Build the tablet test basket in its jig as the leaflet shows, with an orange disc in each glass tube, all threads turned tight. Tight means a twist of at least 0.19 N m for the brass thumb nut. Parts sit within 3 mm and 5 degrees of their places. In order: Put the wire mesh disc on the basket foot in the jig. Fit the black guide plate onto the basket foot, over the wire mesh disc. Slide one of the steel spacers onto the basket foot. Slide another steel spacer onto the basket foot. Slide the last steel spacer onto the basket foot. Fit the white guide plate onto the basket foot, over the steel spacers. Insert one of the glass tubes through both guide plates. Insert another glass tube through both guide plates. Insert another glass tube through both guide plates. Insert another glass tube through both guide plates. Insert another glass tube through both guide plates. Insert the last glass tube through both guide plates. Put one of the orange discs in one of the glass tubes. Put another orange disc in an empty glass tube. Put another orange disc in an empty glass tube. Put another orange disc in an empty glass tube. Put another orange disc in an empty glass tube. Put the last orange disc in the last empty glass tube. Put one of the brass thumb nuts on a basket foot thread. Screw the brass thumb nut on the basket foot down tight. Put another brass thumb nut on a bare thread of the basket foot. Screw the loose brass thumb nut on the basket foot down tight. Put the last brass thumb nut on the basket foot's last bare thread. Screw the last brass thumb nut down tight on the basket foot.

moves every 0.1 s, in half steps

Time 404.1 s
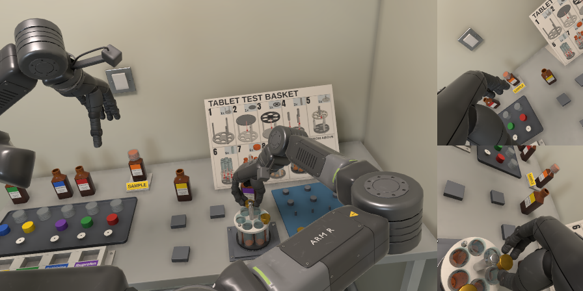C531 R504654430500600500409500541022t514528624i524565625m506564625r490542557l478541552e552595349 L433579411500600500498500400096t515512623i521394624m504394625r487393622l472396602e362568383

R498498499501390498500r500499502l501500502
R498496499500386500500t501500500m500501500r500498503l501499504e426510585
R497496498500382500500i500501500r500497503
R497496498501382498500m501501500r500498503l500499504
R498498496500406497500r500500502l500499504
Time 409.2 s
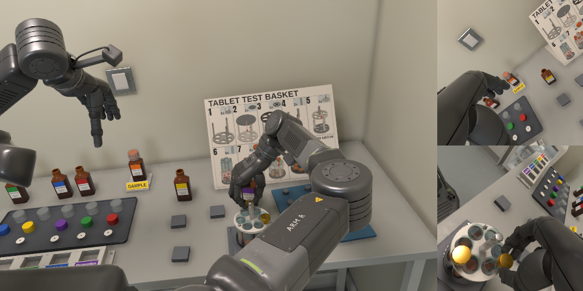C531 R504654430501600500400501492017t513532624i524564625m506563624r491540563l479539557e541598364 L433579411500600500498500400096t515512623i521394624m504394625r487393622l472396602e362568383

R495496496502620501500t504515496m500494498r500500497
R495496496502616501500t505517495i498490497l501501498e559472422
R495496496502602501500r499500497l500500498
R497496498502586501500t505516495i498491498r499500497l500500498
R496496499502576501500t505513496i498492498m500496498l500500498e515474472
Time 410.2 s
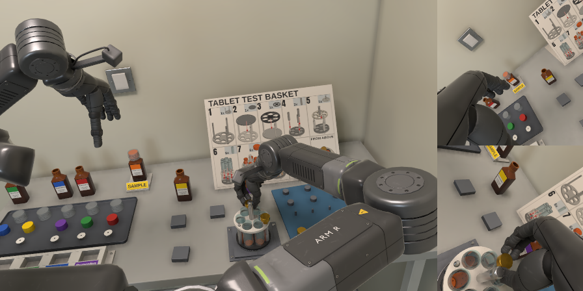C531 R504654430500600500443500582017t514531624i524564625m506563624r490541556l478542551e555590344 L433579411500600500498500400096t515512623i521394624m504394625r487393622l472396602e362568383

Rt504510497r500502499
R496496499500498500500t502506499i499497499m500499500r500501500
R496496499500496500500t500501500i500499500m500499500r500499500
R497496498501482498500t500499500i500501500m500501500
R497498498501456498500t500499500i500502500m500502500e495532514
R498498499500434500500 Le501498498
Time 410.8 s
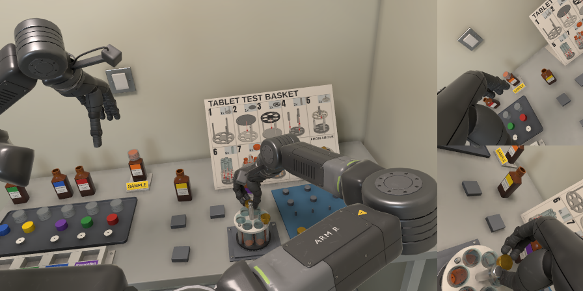C531 R503653430501600500432500573021t514528625i524564625m506564624r490541556l478542551e555592345 L432579411500600500498500400096t515512623i521394624m504394625r487393622l472396602e362568383

R498500499500416500500t500500499
R500494500500404500500
R497500498500392500500
R497498498500386500500
R497498498500384500500r500500501l500499501e414508589
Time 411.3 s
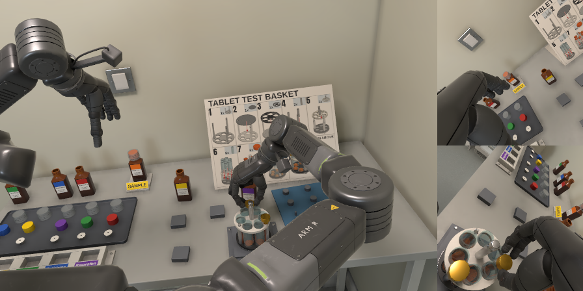C531 R504654430500600500400500496023t514528624i524566625m506565625r490541556l478542551e544599360 L433579411500600500498500400096t515512623i521394624m504394625r487393622l472396602e361567383

R498498499501382498500
R498496499500398497500
R498496496500442497500r500500501l501500501
R501496496500480497500
hold
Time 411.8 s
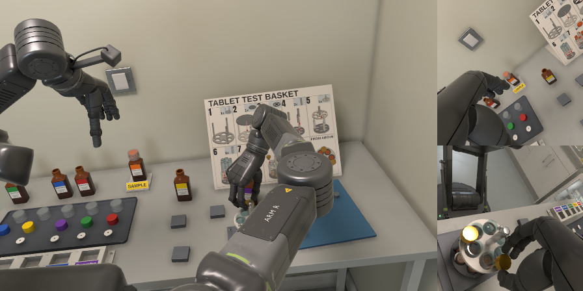C531 R503653430499600500424499435023t514527624i524566625m506565625r490541558l478541553e528599374 L432579411500600500498500400096t515512623i521394624m504394625r487393622l472396602e362567383

Rt501501501
hold
hold
Rt501503500i500497500m500498501r500499508l500498507
R498498499500510500500t501508498i499496499m500498499r500500507l500498506
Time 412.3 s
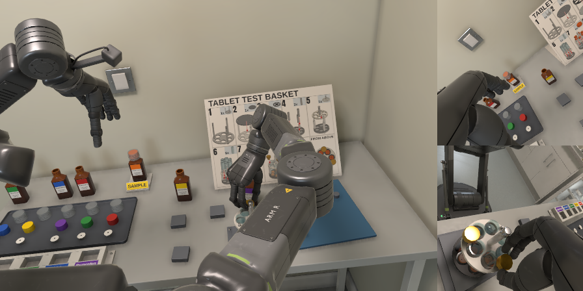C531 R503654430500600500424500435022t515528625i524565625m506565625r490540559l479540554e528599374 L433579411500600500498500400096t515512623i521394624m504394625r487393622l472396602e362567383

R500498497501550498500t502517495i499492498m500493498r500500503l500499503e545496468
R500498497501590498500t501518494m500494497r500500497l501501498
R498496496500614500500t502515495i499493498r500500497
R498496496500618503500i498492498r500500497l501501498e588490408
R497496498502618501500r500500497l500500498
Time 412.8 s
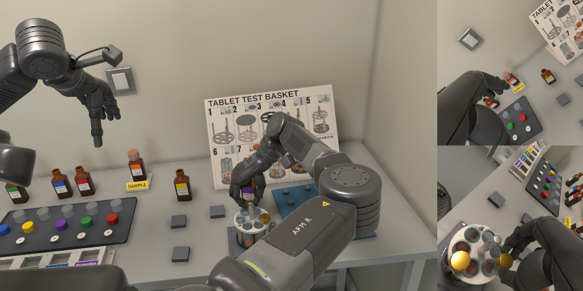C531 R504654430501600500400501502017t514532624i524564625m506563624r491540561l479540556e545598359 L433579411500600500498500400096t515512623i521394624m504394625r487393622l472396602e362567383

R495496496502616501500l500500498e560474420
R495496496502602501500m500494498r500500497l500500498
R497496498502586501500
R496496499502574501500m500495498r499501498l500501498e514474473
R496496499502548501500
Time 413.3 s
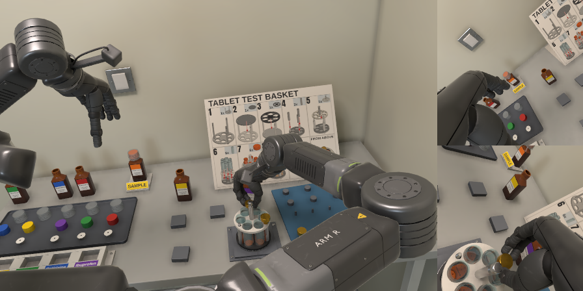C531 R504654430500600500436500577017t514531624i524563625m506562624r490540558l479541553e555592345 L433579411500600500498500400096t515512623i521394624m504394625r487393622l472396602e361567383

hold
R496496499500504500500t504514496i499493498r500502499l500501499
hold
hold
hold
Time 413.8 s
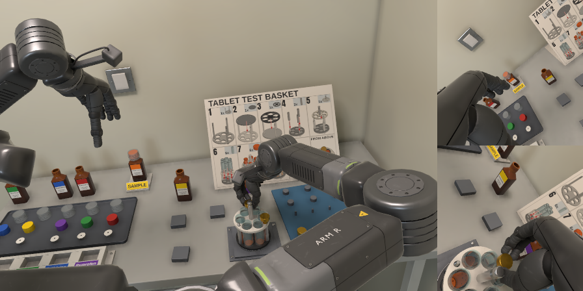C531 R504654430500600500443500582017t515531624i524563625m506562624r490542556l478542551e555591344 L433579411500600500498500400096t515512623i521394624m504394625r487393622l472396602e361567383

R497496498500498500500t502508498i499496499m500498499
R498496499500492500500t500501500i500499500m500499500
R498498499500468500500t500499500i500501500m500501500
R498498499501442498500t500499500i500502500m500502500
R497498498500426500500
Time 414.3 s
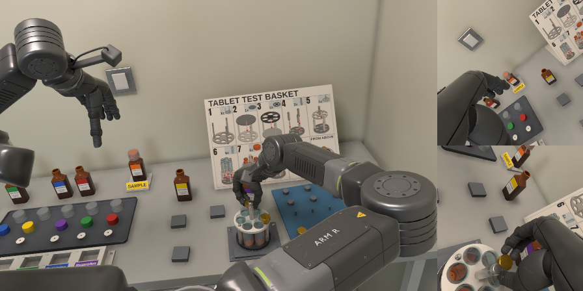C531 R504654430500600500427500568021t515528624i524564625m506563624r490542556l478542551e554593346 L433579411500600500498500400096t515512623i521394624m504394625r487393622l472396602e361567383

R498498499500412500500
R498498499500398500500
R498498499500388500500
R497498498500384500500e421510589
R497498498501382498500t499501499
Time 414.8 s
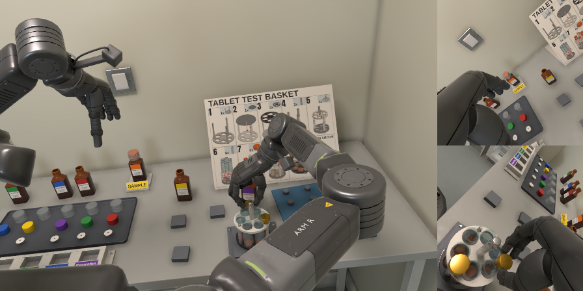C531 R504654430499600500401499486022t515528624i524566625m506565624r490542556l478542551e542598363 L433579411500600500498500400096t515512623i521394624m504394625r487393622l472396602e361567383

R497496498500384497500
R498496496498420499500
R498496496498464499500
R504496495500492497500
hold
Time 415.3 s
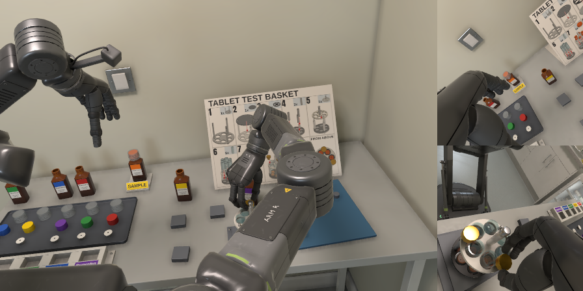C531 R503654430499600500424499435022t514528624i524566625m506565624r490542556l478542551e528599374 L432579411500600500498500400096t515512623i521394624m504394625r487393622l472396602e362567383

R500498497t501502500
Rt501501500
Rt501498501i500498500m500500501r500498507l501497507
R498498499501502498500t501502500r500498510l501497508
R500498497501506498500t502518495i499491497m500492497r500499507l501498505
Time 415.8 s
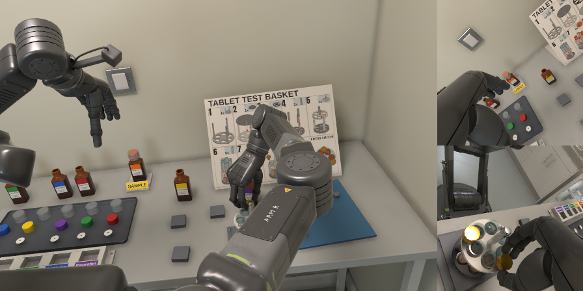C531 R503654430500600500424500435022t515528624i524565625m506565625r490540562l479539556e528599374 L432579411500600500498500400096t515512623i521394624m504394625r487393622l472396602e362567383

R500496497500540500500t504533487i497484494m499485493r500501500l500501499e534496477
R498496496500582500500t504529488m499487494r500500497l501500497
R498496496500610500500t504525491i498487496m499490496r500500497l501500498e593492419
R498496496502616501500t504524491r500500497l500500498
R497496498502618501500t504523491l500500498
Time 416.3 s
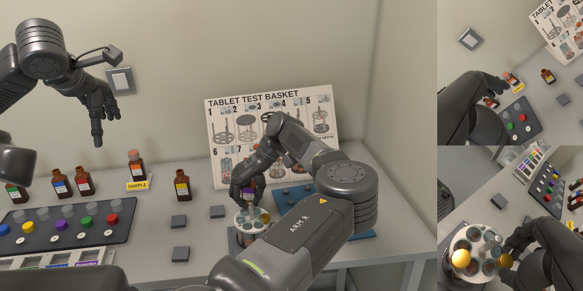C531 R504654430501600500400501498016t514532623i524563625m505562624r490541561l479540555e544598360 L433579411500600500498500400096t515512623i521394624m504394625r487393622l472396602e362567383

R497496498502618501500t504519493i498490497m500492497r500500497l500500498e564474415
R496496499502606501500t504515495i498492498m501494498r500501497l500501498
R496496499502588501500t503513496i498493498m501495498l500501498
R496496499500576500500t503510497i499494498m500497499
R496496499500554500500t502509498m500497499r499501498l500501499
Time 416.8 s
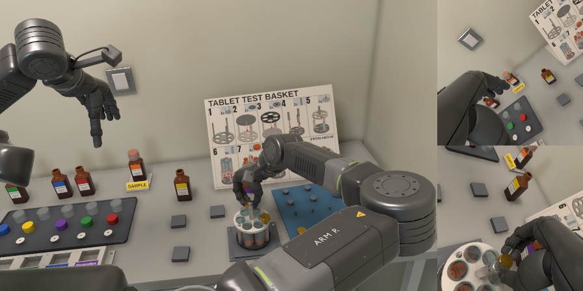C531 R504654430500600500434500575017t514531624i524563625m506562624r490542557l479541552e555592345 L433579411500600500498500400096t515512623i521394624m504394625r487393622l472396602e361567383

R496496499502526501500l500501499e505486494
Rt503511497
Rr500501499
hold
Rt502508498i499496499m500498499
R497496498500498500500t500502500i500499500m500499500r500499500
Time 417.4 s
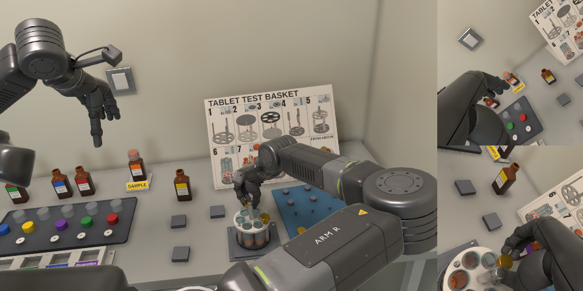C531 R504654430500600500443500582017t514530624i524563625m506562624r490543556l478542551e555590344 L433579411500600500498500400096t515512623i521394624m504394625r487393622l472396602e361567383

R497496498500488500500t500499500i500501500m500501500
R498498499500462497500t500498500i500501500m500502500
R498500499500436497500i500502500
R498498499500420500500
R498498499499406502500
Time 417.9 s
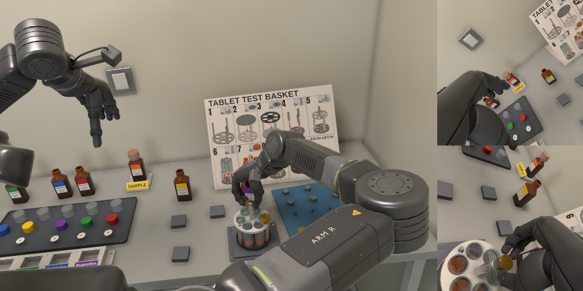C531 R504654430501600500416501554022t514528624i524565625m506564625r490542556l478542551e553594349 L432579411500600500498500400096t515512623i521394624m504394625r487393622l472396602e361567383

R498498499500394500500
R497498498500386500500m500501500r500500501l500499501
R497496498500382500500r500499502l500499502e416510590
R497496498500382500500t501500500r500498503l500499504
R497496498501392498500l501499503
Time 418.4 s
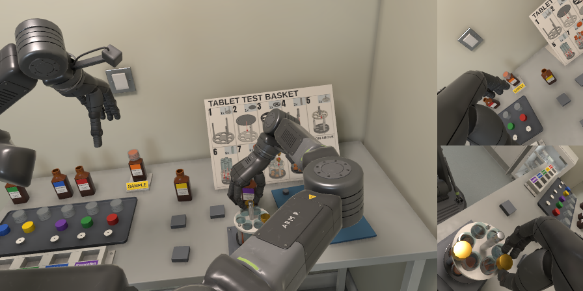C531 R503654430499600500408499460023t514528624i524565625m506565625r490541558l478541553e535598369 L433579411500600500498500400096t515512623i521394624m504394625r487393622l472396602e361567383

R498498496501432498500r500500502
hold
R502496497500496497500r500501501
hold
hold
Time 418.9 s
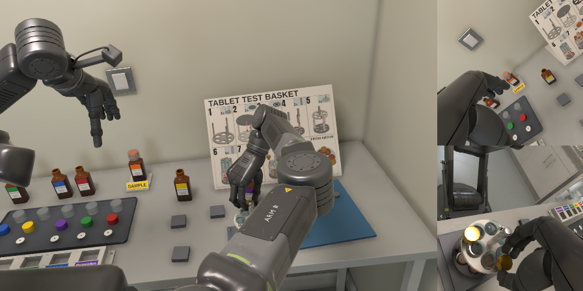C531 R503654430499600500424500435023t515527624i524565625m506565625r490541560l479540555e528599374 L433579411500600500498500400096t515512623i521394624m504394625r487393622l472396602e362567383

R498498499m500501500r500500503l500500502
R498498499501502498500r500499506l500499505
R500498497501510498500t501510498i499496499m500496499r500500504l500499503
R500498497500548500500t500502500i500498500m500499500r500500503l501500503e542494469
R500498497500590500500t501506499i499498500m500499500l501500501
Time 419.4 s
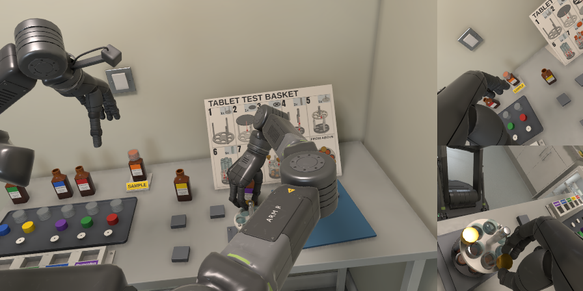C531 R503654430500600500416501445019t514530624i524564625m506564624r490540565l478539559e531598372 L432579411500600500498500400096t515512623i521394624m504394625r487393622l472396602e362567383

R500496497500612500500t503518495i499492498m500494498r500500498l501501499
R498496496502618501500t504529488i498485495m499488495r500500497l500500497e587490413
R497496498502620501500t504527489l501500497
R495496496502616501500t504525491i497485495r500500497l500500498e561470416
R494496498502602501500t504521492i497486495m500490496r500500497l501500498
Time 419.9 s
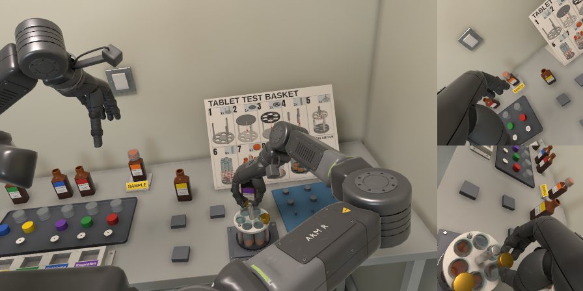C531 R504654430501600499405501532015t513533623i525564625m505563624r490540563l479539557e551595351 L433579411500600500498500400096t515512623i521394624m504394625r487393622l472396602e361567383

R494496498502588501500t504518494i497489497m500492497l500500498
R496496499502576501500t504514496i498491498m501495499r500500497l500501498
R496494499502548501500t504511497i499493498m501496499l500500498e506480485 Le503500500
R496496499502520501500t504509498i499494498m501497499r500501497l500501498
Rt504507498i499495498m500498499l500501498
